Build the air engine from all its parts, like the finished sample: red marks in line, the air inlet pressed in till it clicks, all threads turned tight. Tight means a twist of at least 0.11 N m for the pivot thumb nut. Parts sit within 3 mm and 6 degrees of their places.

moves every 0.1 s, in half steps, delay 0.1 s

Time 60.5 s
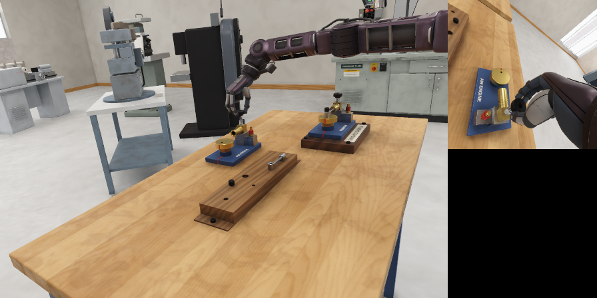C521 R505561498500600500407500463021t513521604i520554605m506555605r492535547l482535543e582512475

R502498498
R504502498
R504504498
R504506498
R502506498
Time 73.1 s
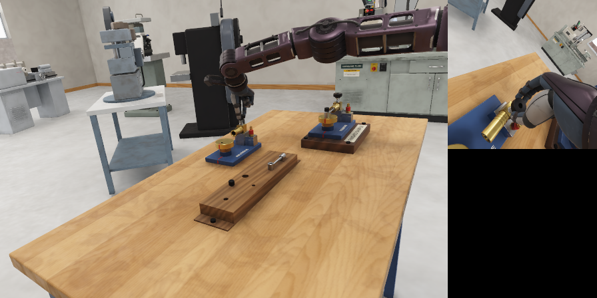C521 R505565498500600500530500596021t513521604i520555606m506556605r492535547l482534543e563510452

R502498496502474500500t500499500i500501500m500501500r500499501l500499501e525458535
R504498498500448500500t500497500i500503500m501503500
R506498498500424500500t500496500i500504500m500504500e570458584
R504500496498408500500m500503500e584488592
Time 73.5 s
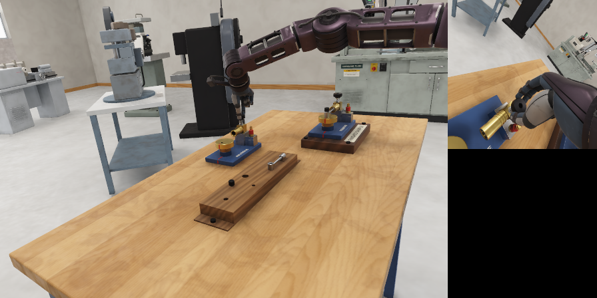C521 R505565498500600501511499599025t513520604i521557606m506558605r492534548l482534543e567503459

R500496496498398502500t500499500i500503500m500502500r500500501l501500501e590510586
R500496498500392500500r500500503l500500501
R502496498502390500500r500499503l500499504
R502498498500396502500i499500500r500501504
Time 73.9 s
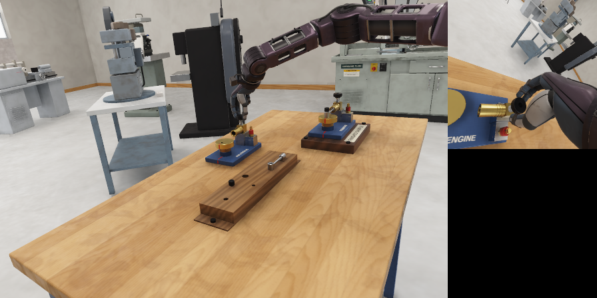C521 R505565498500600500446500584031t513517604i521561606m506561605r492534549l482534544e584503476

R502498498500406502500r500501503
R500498500500410500500r500501503
R500498500500414500500r500500502l501500501
R500498500500416500500l501500501
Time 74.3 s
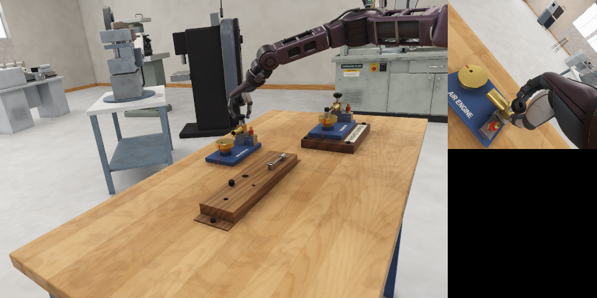C521 R505565498501600500405500530031t513518604i520561606m506561605r492534554l482533548e592506482

R500498498502418502500r500500501l500500502e471546481
R500500498502426502500
R504502496500446500500
R502500494500472500500
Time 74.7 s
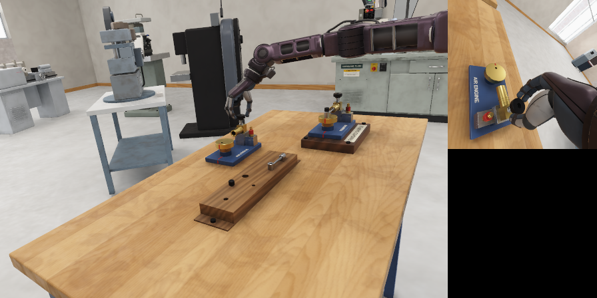C521 R505564498500600501403500475031t513518604i520561606m506561605r492534555l482532550e587514478

hold
hold
hold
R502496498500506500500t500504501i500494500m500494500
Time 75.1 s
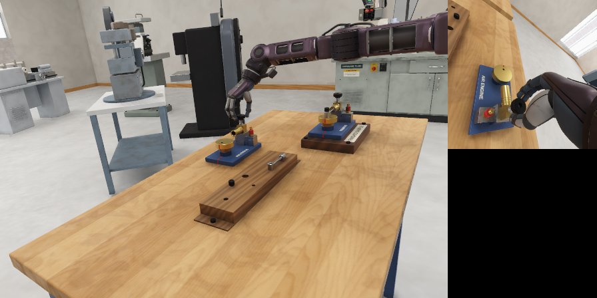C521 R505565498500600500407500463031t513518604i520561606m506561605r492534555l482533550e583515475

R502496498500516500500
R504498498502542500500t500505500i500493500m500494500
R504498498502566500500t500501500i500498500
R504498496500580500500t501507498i500496498m499497498
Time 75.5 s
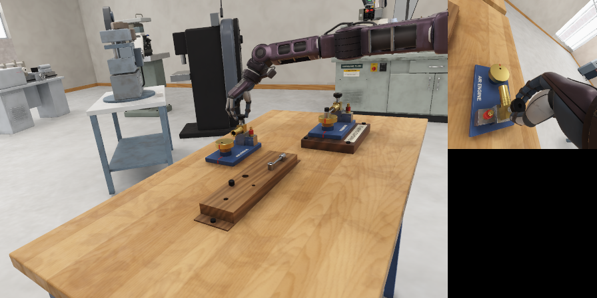C521 R505565498500600501403501477024t512520605i520556606m506556606r492534555l482533550e587514479

R504498496498586502500t502513496i499493497m499494497r500500498l501501498
R502500496500590502500t503516495i499490497m499491496
R502498496500594502500r500500497e484474490
R502496498500602500500l500500498
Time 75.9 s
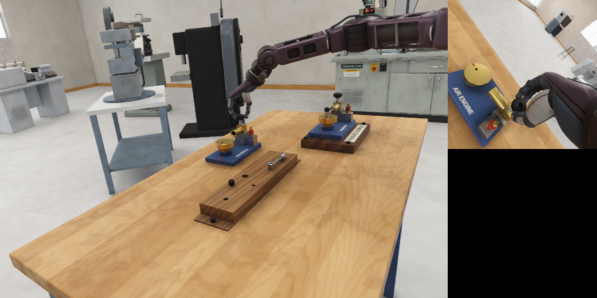C521 R505565498500600500406500534021t512523604i521556605m505556605r492534554l482533548e593509482

R502496498500610500500r500500498
R500498498502616500500r500500498l500500498
R502498498502618500500e412496432
R502498498502616498500i498491497r500500498l500501498e402498409
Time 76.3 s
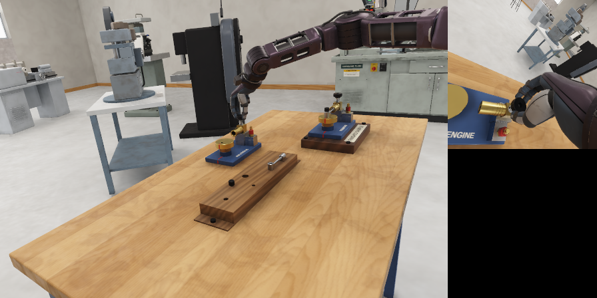C521 R505565498500600500454500589021t513522604i521555605m505556605r492534551l482533546e584507476

R502498498502596498500e412506404
R506502498500574498500m500494498r500500498l500501498
R504496496500548500500
R502494496
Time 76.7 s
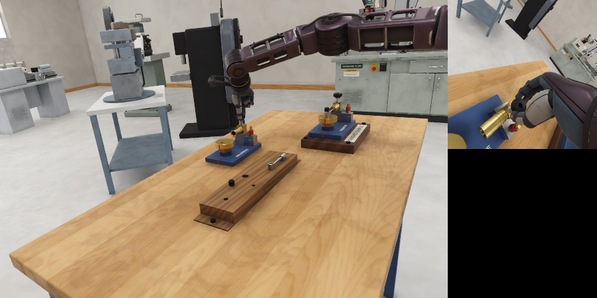C521 R505565498500600500519500598021t513521604i521555605m505555605r492534549l482534544e567508458

R500496496502506500500t500515496r500501499l500501499
R502496496
hold
hold
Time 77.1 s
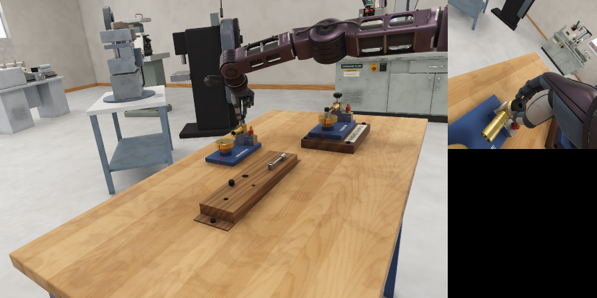C521 R505565498500600500530500595021t513522604i521555605m505555605r492535548l482535543e562511452

R502496498500490500500t501511497i498493498m500495498r500501499
R502496498500474500500t500504499i499498499m500498499r500501500e527458539
R504498498500448500500t500499500i500501500m500501500r500499500
R504498498500424500500t500497500i501503500m500503500r500499501e568454582
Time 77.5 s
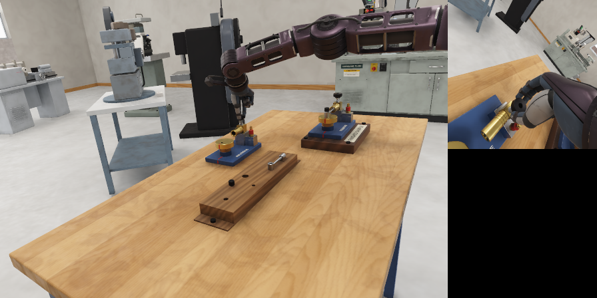C521 R505565498500600501522499598021t513521604i520555605m505556605r492536547l482536543e565507456

R504498496498408500500t500496500i501504500m500504500e586486592
R502498496498398500500t500497500e590510586
R502496498500394502500t500499500i500502500m500503500r500500501l500499501
R502496496500392502500i499501500r500499503l500499503
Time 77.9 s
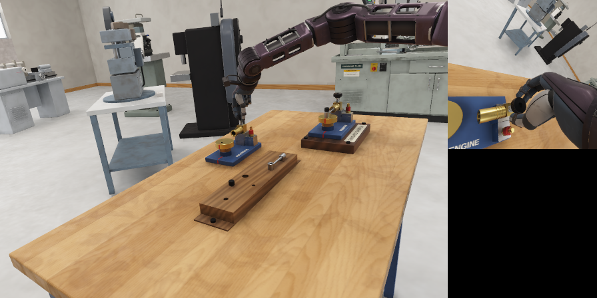C521 R505565498501600500462500593029t513518604i521559605m505559605r492535548l482536543e580502473

R502496496500394502500i499501500l501498504
R502498498500404500500l500499502
R500500500500410500500r499501504l501498503
R500500500500414500500
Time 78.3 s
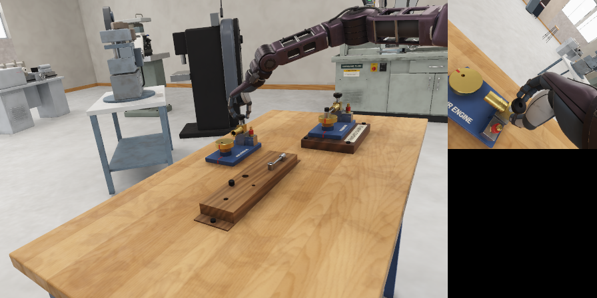C521 R505565497500600500410500544031t513518604i520561605m505561605r492534551l482534546e592505481

R500498500502416502500r500500503
R502498500502420502500l500500501e472544483
R502498498500426500500r500500501l500500501
R502502496500444500500r500500501
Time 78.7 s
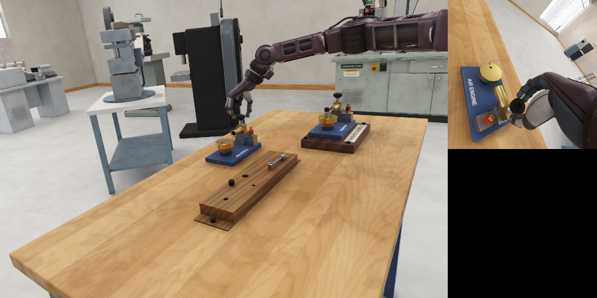C521 R505564498500600501401500487031t513518604i520561605m505561605r492534555l482532549e590512480

hold
hold
hold
hold
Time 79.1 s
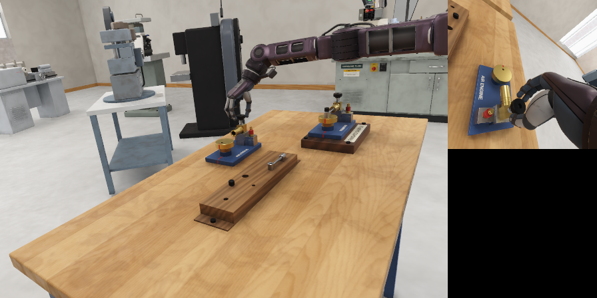C521 R505565498499600500407500464031t513518604i520561605m505561605r492534555l482532549e583515476

hold
R502498496500498500500
R502498498
hold
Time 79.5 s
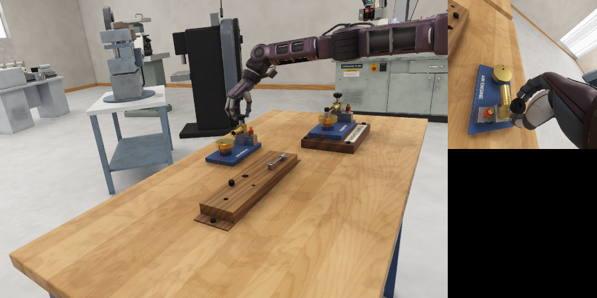C521 R505565498500600500407500463031t513518604i520561605m505561605r492534555l482532550e583515475

hold
hold
R502498496500506500500t500504500i500496500m501495500
R502498498500516500500
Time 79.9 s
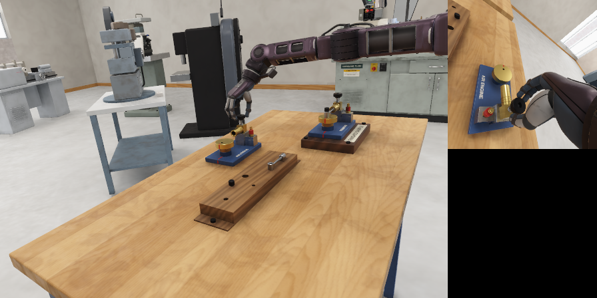C521 R505565498500600500407500463031t513518604i520561605m505561605r492534555l482532550e582515475

R502498498502542500500t500504500i500496500m500495500
R504498498500568500500t500499500i500496500m500495500
R504498496500582500500i500501500m500495500
R502498496498586502500t501504499i499499499m500498499
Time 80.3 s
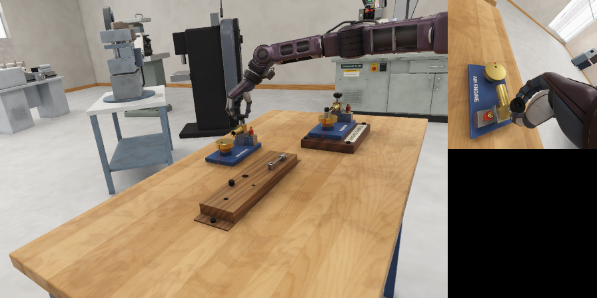C521 R505565498500600501401501489024t512520604i520557605m505556606r492534555l482532550e590513480

R502500496500590502500t501510498i499496499m499496498r500500498l500501499
R502498496500596502500t501515496i499493498m499493496l501500498
R502496496500602502500r500500497l501500498
R500498498500608502500t502513497i499492498m500492497l501500498
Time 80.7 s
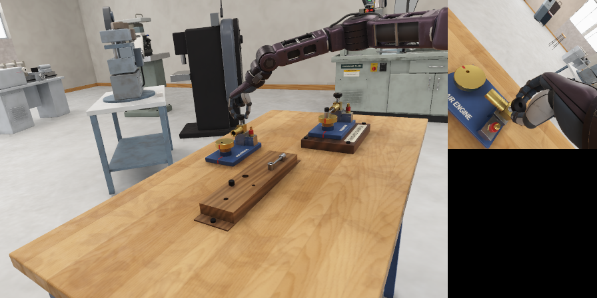C521 R505565498500600500413500549022t512522604i520557605m505556605r492534554l482533549e592508482

R500496498500614500500r500500498l500500498
R502498498500620500500r500500498l500500498e408496430
R502500498500616500500i499494499r500500498l500500498e402492411
R502498498500596500500e410500406
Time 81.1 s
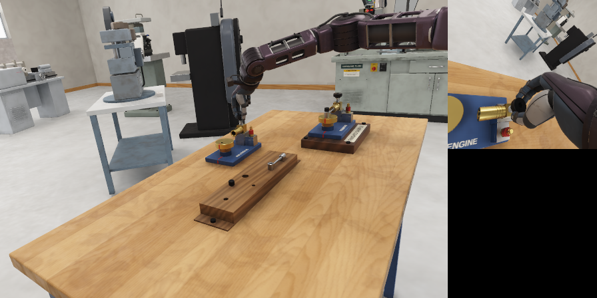C521 R505565498500600500472500596021t512522604i520556605m505555605r492534551l483533546e579508473

R504500498500572498500r500500498l500501498
R502498498500550498500
R502496496500526500500
Rt502515496m500494498r500501499l500501499
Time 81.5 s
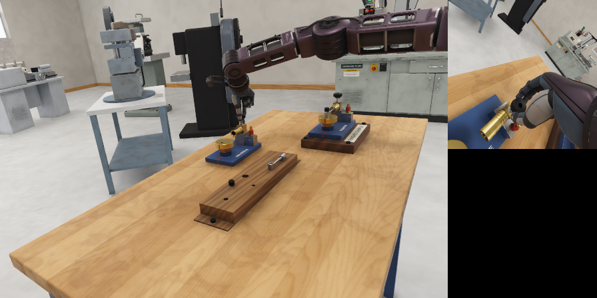C521 R505565498500600500526500597021t512521604i520555605m505555605r492534549l482533544e564510454

hold
hold
R500496498500490500500t503511497m500495498
R502496498500474500500t501504499i500498499m500498499e525456537
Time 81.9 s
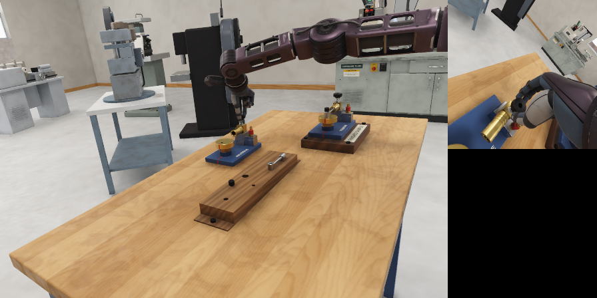C521 R505565498500600500530500596021t511521604i520556605m506555605r492535548l482534543e563511452

R502498498500448500500t500499500i500501500m500501500
R504500498500424500500t500497500i500503500m500503500e568452582
R504500496500408500500t499497500i500504500m500504500e586486594
R502496496500398500500e592512588
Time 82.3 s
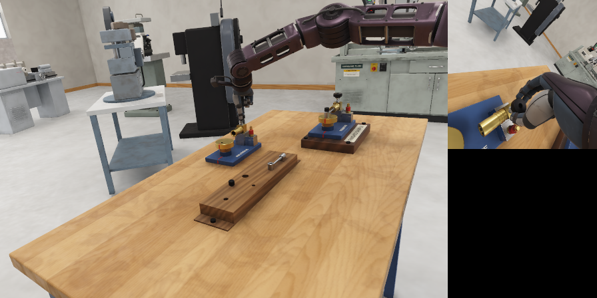C521 R505565498500600501497499600025t512519604i520557605m505557605r492535548l482534543e571502464

R502496498500392500500t500499500i500502500m500503500r500500502l500500501
R502496498500392502500i500502500r500499504l500499504
R502498496500394502500t501500500r500499503
R502498498500404500500
